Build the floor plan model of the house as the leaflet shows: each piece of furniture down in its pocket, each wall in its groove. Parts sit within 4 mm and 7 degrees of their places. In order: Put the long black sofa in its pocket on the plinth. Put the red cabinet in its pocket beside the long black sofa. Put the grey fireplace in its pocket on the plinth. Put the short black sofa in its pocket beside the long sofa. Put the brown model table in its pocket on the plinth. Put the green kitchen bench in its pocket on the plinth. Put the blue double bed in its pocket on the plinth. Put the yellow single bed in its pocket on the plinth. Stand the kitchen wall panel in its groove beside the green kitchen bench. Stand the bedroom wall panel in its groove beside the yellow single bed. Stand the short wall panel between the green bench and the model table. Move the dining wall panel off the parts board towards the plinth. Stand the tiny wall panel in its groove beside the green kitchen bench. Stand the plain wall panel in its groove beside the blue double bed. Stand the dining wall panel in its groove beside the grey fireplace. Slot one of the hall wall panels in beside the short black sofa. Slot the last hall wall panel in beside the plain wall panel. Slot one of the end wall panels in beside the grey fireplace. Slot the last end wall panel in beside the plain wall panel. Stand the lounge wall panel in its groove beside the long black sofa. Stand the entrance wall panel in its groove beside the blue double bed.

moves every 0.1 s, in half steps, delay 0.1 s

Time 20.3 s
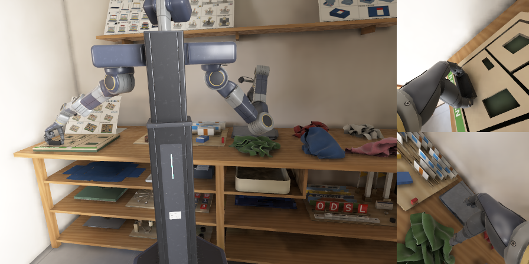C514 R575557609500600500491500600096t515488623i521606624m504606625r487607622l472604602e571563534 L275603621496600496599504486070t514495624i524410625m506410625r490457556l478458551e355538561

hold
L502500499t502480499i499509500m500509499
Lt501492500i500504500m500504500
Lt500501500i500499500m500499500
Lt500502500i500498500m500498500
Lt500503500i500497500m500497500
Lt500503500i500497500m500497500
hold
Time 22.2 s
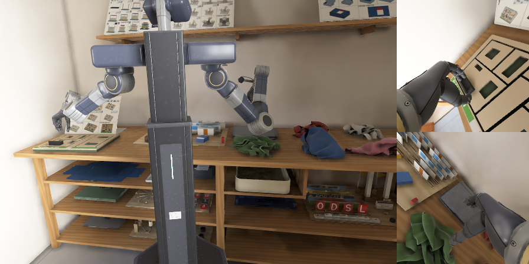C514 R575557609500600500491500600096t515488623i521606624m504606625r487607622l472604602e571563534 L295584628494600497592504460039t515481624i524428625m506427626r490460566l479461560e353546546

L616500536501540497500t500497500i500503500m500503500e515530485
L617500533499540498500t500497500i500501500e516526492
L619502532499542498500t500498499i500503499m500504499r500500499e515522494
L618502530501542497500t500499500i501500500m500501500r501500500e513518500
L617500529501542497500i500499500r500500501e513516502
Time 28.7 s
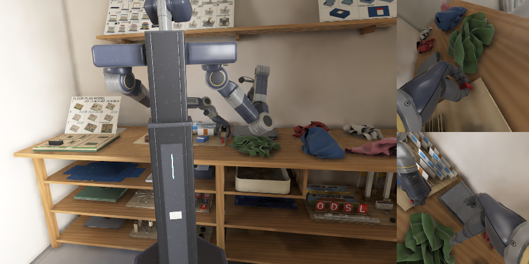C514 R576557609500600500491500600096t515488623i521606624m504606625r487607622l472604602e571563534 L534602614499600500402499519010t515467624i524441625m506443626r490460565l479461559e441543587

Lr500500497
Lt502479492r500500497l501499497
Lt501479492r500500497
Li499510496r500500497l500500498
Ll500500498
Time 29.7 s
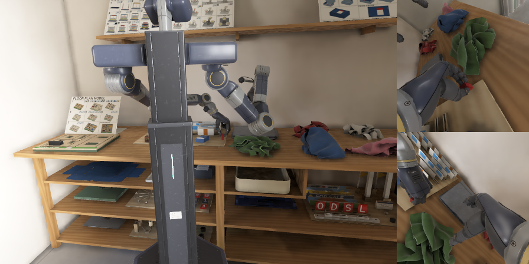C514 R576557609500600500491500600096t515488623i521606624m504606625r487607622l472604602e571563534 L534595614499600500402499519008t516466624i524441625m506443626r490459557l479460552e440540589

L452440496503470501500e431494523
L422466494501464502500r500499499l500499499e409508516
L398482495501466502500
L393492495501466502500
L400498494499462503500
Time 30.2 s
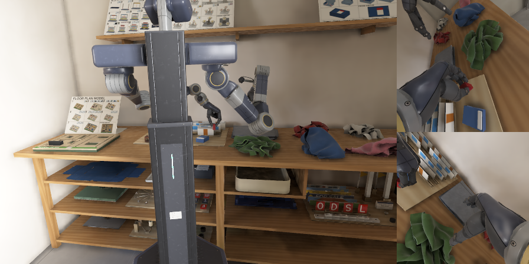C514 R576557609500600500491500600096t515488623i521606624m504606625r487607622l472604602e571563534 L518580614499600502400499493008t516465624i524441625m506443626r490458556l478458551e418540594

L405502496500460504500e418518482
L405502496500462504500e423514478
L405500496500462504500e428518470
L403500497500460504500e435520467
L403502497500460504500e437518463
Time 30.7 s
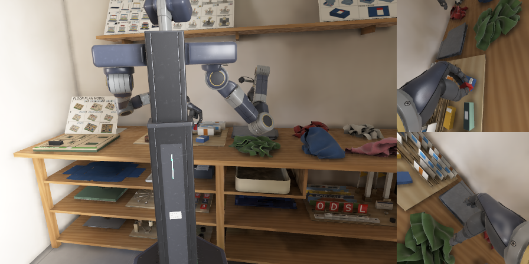C514 R576557609500600500491500600096t515488623i521606624m504606625r487607622l472604602e571563534 L491580614496600502410497457008t516465624i524441625m506443626r490458556l478458551e394546588

L403502497500462504500
L403502497498462505500
L403502497498460505500
L404500499498460505500e451510454
L402500500498462505500e453506455
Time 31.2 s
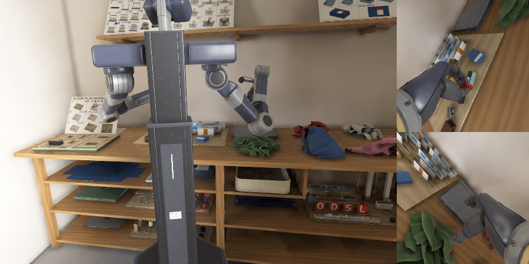C514 R576557609500600500491500600096t515488623i521606624m504606625r487607622l472604602e571563534 L462580613493600499436495424008t516465624i524441625m506443626r490458556l478458551e375552572

L402502498498462505500e458508450
L403502497498460505500e463510447
L403500497498460505500e466506448
L404500499497462504500e468504449
L404502499497462504500e473504449
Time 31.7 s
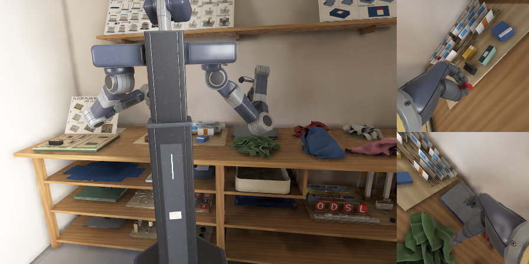C514 R576557609500600500491500600096t515488623i521606624m504606625r487607622l472604602e571563534 L435580613490599495469492405008t516465624i524441625m506443626r490458556l478458551e364554557

L403500497497460504500e476504451
L403500497497460504500e479502452
L404500499497462504500e483500455
L404500499497462504500e485498458
L404500499497460504500e488498464
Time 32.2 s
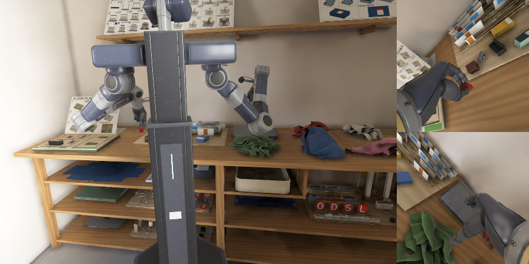C514 R576557609500600500491500600096t515488623i521606624m504606625r487607622l472604602e571563534 L408581613491599489506489401008t516465624i524441625m506443626r490458556l478458551e358555543

L402500498497460504500e489496467
L402500498496462502500e489496472
L404500499496462502500e491494478
L404498499496460502500t500480493m499512494r500499500e493494483
L403498497496460502500e493492486
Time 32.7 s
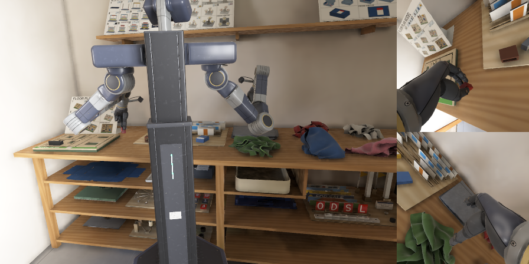C514 R576557609500600500491500600096t515488623i521606624m504606625r487607622l472604602e571563534 L384581613494598483539487409008t516465624i524441625m506443626r490458556l478458551e356554536

L403500497496462502500e491490491
L404500499496462502500e491490496
L404500499496460502500e491488500
L403500497496460502500e490486503
L403498497498462501500e490484507
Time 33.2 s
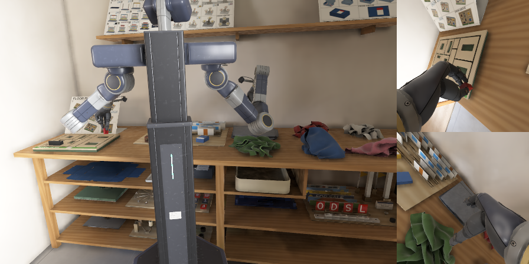C514 R575557609500600500491500600096t515488623i521606624m504606625r487607622l472604602e571563534 L357581613501598478571484431009t515466624i524441625m505443626r490457556l478458551e354552534

L403498497498462501500e489482513
L403498497498460501500e489478517
L402500498497464499500e489476522
L397502498497468499500e488472524
L403506497498466501500e490474528
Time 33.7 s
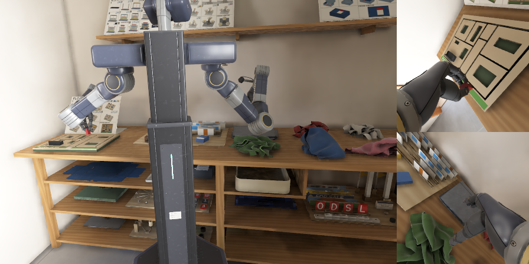C514 R575557609500600500491500600096t515488623i521606624m504606625r487607622l472604602e571563534 L329581612510597477591482462009t515466624i524441625m505443626r490457556l478458551e351546537

L414512496498466501500e494476531
L444514498498474501500
L477512499498482501500
L495506498501490502500
hold
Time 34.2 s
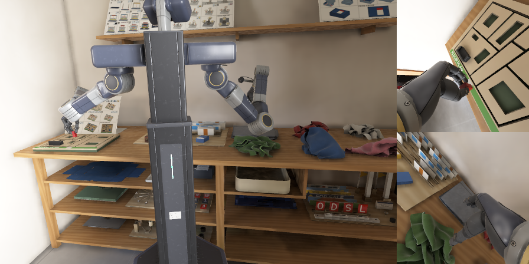C514 R575557609500600500491500600096t515488623i521606624m504606625r487607622l472604602e571563534 L311585612517596478597480489009t515466624i524441625m505443626r490457556l478458551e349541544

hold
hold
hold
B502505500
B505517500
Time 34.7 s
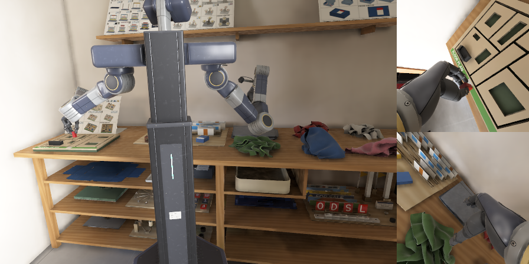C514 R575557609500600500491500600096t515488623i521606624m504606625r487607622l472604602e570563534 L310585612517596479598481490009t515466624i524441625m505443626r490457556l478458551e349541545

B509530499
B513542499
L488508499499500498500 B516550499
B517555498
L502498499 B517556498
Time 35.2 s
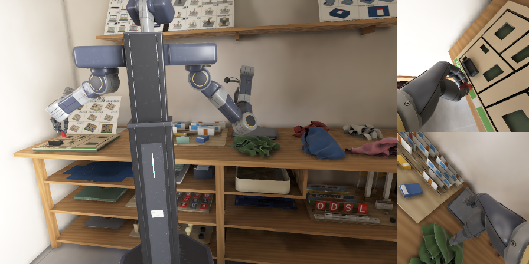C514 R554557613500600500491500600096t515488623i521606624m504606625r487607622l472604602e553563538 L289585617517596479598480490009t515466624i524441625m505443626r490457556l478458551e331541549

B517554498
B515548499
B512539499
B508528499
B505515499
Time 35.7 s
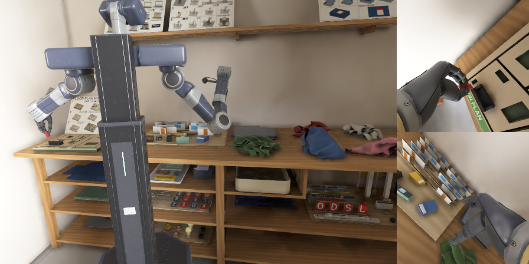C514 R527557619500600500492500600096t515488623i521606624m504606625r487607622l472604602e524563543 L262586624517596479597480489009t515466624i524441625m505443626r490457556l478458551e303541556

hold
hold
hold
hold
hold
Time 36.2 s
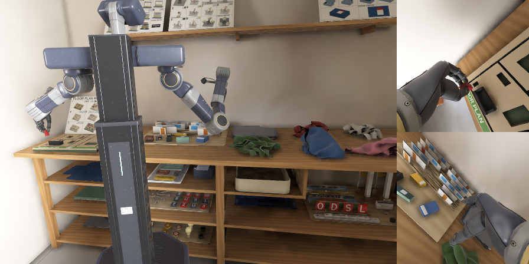C514 R526557619500600500492500600096t515488623i521606624m504606625r487607622l472604602e520563544 L262585625517596479597481489009t515466624i524441625m505443626r490457556l478458551e299541557

hold
hold
hold
L497506495502508504500
L491518491504514507500
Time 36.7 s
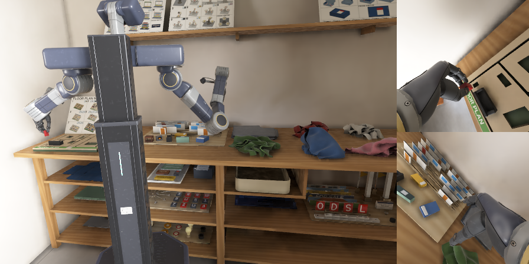C514 R526557619500600500492500600096t515488623i521606624m504606625r487607622l472604602e520563544 L261586625515597479597482486009t515466624i524441625m505443626r490457556l478458551e299542556

L494534492503510505500t500479492i498510496
L498546496
L502544499
L502536499
L502524499
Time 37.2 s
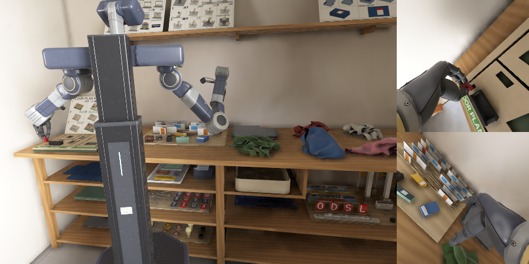C514 R526557619500600500492500600096t515488623i521606624m504606625r487607622l472604602e520563544 L260597624512597479597484482008t514466624i523441625m505443626r490457556l478458551e301547553

L501514497
L499506498
L498502501
L495498507
L493498508
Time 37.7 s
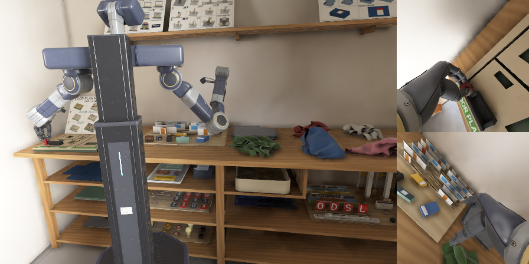C514 R526557619500600500492500600096t515488623i521606624m504606625r487607622l472604602e520563544 L259599624512597479597484482008t514466624i523441625m505443626r490457556l478458551e302548554

L496498502506502506500
L503498496513502511500
L504500491517502511500e503518462
L504502491517502511500
L507504487519502515500
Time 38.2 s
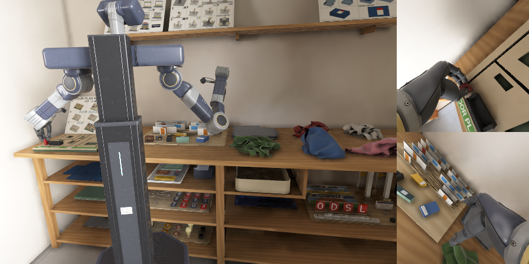C514 R526557619500600500492500600096t515488623i521606624m504606625r487607622l472604602e520563544 L259599624503599490598494479008t513466624i523441624m505443626r490457556l478458551e303551547

L510506485522500516500t503479492i499509497
L508508489515500510500
L503506494
L503504496
hold
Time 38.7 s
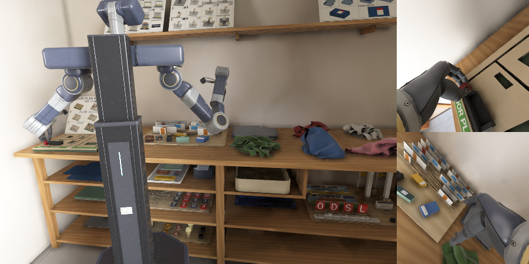C514 R526557619500600500492500600096t515488623i521606624m504606625r487607622l472604602e520563544 L260600623496600500598504478008t514466624i523441625m505443626r490457556l478458551e306557540

hold
hold
hold
Lt501489497i499505498m500507497
Lt500501500i500501500m500501500
Lt500502500i500498500m500499500
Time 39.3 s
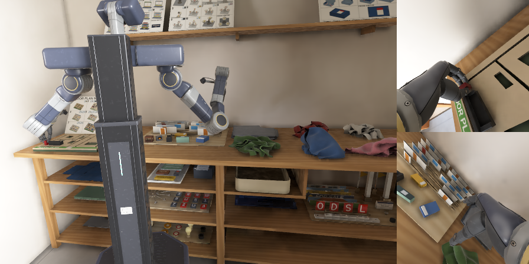C514 R526557619500600500492500600096t515488623i521606624m504606625r487607622l472604602e520563544 L260600623496600500598504478009t514466624i523441625m505443626r490457556l478458551e306557540

Lt500502500i500497500m500497500
Lt500504500i500496500m500496500
hold
Lm500498499
Lt499505501i500501500
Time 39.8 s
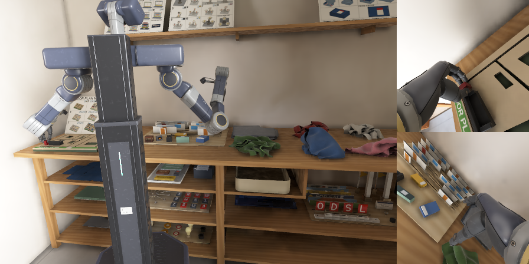C514 R525557619500600500492500600096t515488623i521606624m504606625r487607622l472604602e520563544 L260600623496600500598504478015t515467624i524436625m505438626r490457556l478458551e306557540

L502492499t499506501i500502500
L502478499t499507501
L504454500500502500500t500514500i500494500m500492500r500500503l500501501
L509430500500508500500t500514500i500493500m501492500r500500504l501502505e480476497
L530428509500512500500t501509500i500493500r500501503l500502504e481478499
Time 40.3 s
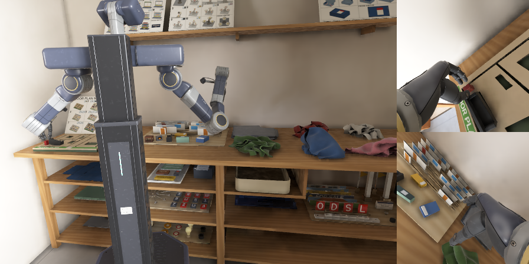C514 R526557619500600500492500600096t515488623i521606624m504606625r487607622l472604602e520563544 L261591623496600500597504476031t514479624i524433625m505432625r490457559l478459552e304554539

L564448523500516500500t501499500r500502506l501502504e491490509
L588470533500520500500t501496500l500501504e502500517
L596486535499518498500t500496500r500500503e507506521
L597496534499518498500t500498500r500500502l500500503e509508525
L598500532501520497500e509508525
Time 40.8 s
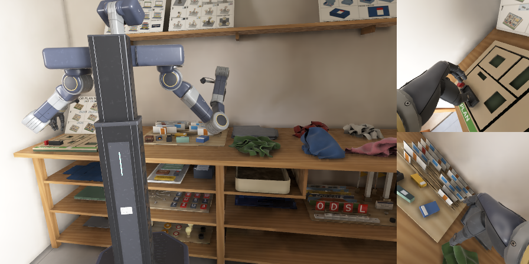C514 R526557619500600500492500600096t515488623i521606624m504606625r487607622l472604602e520563544 L281583631496600501592504462033t515478624i524430625m506430625r490459564l478461558e304553543

L598500532501522497500t500499500e510508527
L598500532500522500500r500501501e511506533
L599498529500522500500e510504536
L600498526499524498500e511504537
L601500524499522498500e514504540
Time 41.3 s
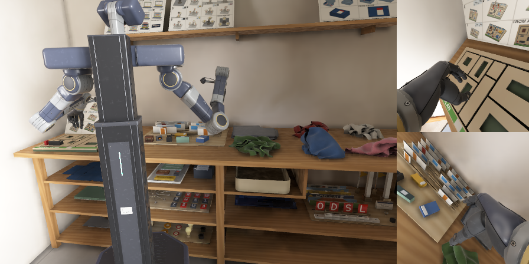C514 R526557619500600500492500600096t515488623i521606624m504606625r487607622l472604602e520563544 L309583639497600501582503443032t515477624i524430625m506430625r490460566l478461560e306555551

L600500522499522498500e515502542
L601498519499522498500e516502543
L601498516501522497500e519502544
L602500514502524499500e522500545
L603500511500524500500e525498548
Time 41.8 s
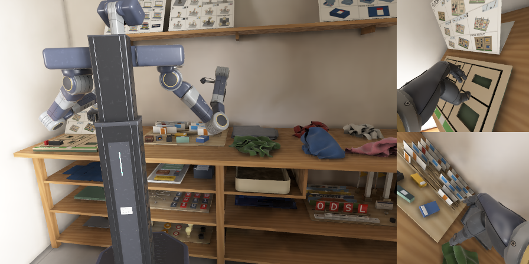C514 R526557619500600500492500600096t515488623i521606624m504606625r487607622l472604602e520563544 L338583645498600502568502426032t515477624i524430625m506430625r490460566l478461560e311556563

L601498507499522498500e528498549
L600498506499522498500e532498548
L601498503499516498500e539498552
L604498499e549496558
L603498498e559496559
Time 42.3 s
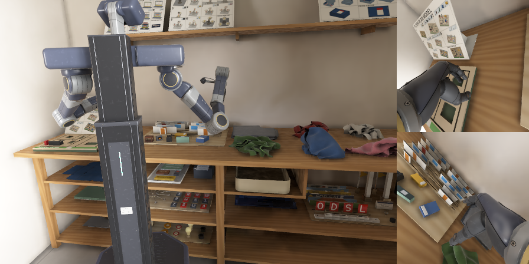C514 R526557619500600500492500600096t515488623i521606624m504606625r487607622l472604602e520563544 L367583647499600501553501415032t515477624i524430625m506430625r490460566l478461560e320555577

L604498495e564496557
L602500491e568496552
L601500490499502498500e573494547
L603498489e577492543
L602498487e582490536
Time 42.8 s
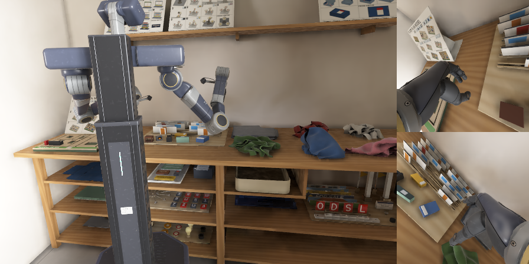C514 R526557619500600500492500600096t515488623i521606624m504606625r487607622l472604602e520563544 L396583645499600500553501415032t515477624i524430625m506430625r490460566l478461560e338554592

L601498485e584488530
L600498483e587484527
L597502483e585486519
L591506484501500497500e581486512
L572512487
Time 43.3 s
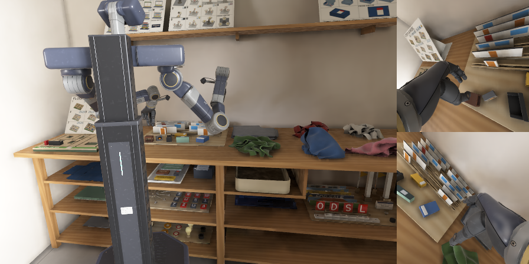C514 R526557619500600500492500600096t515488623i521606624m504606625r487607622l472604602e520563544 L424584641499600500553501415032t515477624i524430625m506430625r490460566l478461560e362550600

L543514491
L520512494
hold
hold
hold
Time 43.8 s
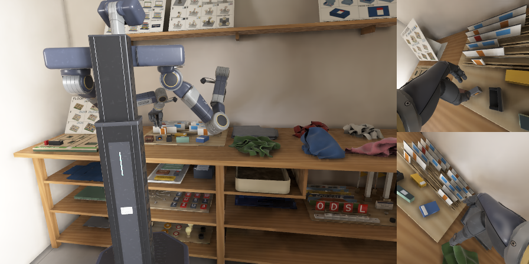C514 R526557619500600500492500600096t515488623i521606624m504606625r487607622l472604602e520563544 L433587640500600500553500415032t515477624i524430625m506430625r490460566l478461560e372549600

hold
L497522495500502500500
L497546490500504500500
L495554491500504500500
L497550495
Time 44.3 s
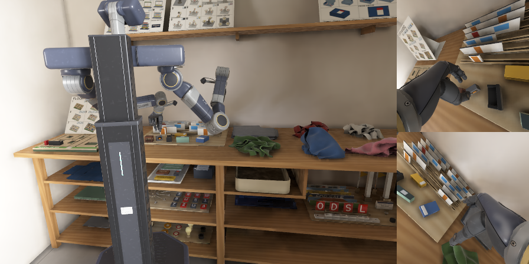C514 R526557619500600500492500600096t515488623i521606624m504606625r487607622l472604602e520563544 L433595639500600500551500414032t515477624i524430625m506430625r490460566l478461560e371553598

L499542498
L499534498e500504496
L499524498
L499516498
L498508496
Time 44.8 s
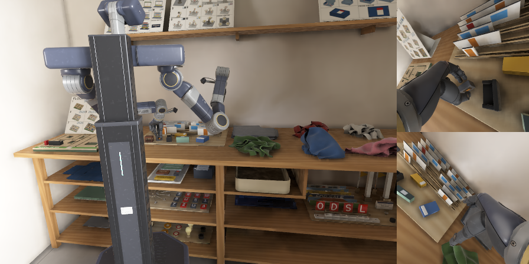C514 R526557619500600500492500600096t515488623i521606624m504606625r487607622l472604602e520563544 L433603639500600500551500414032t515477624i524430625m506430625r490460566l478461560e370555596

hold
hold
Lt500496500i500503500m500504500
Li500504500m500505500
Lt500496500i500504500m500505500
Lt500496500i500504500m500505500
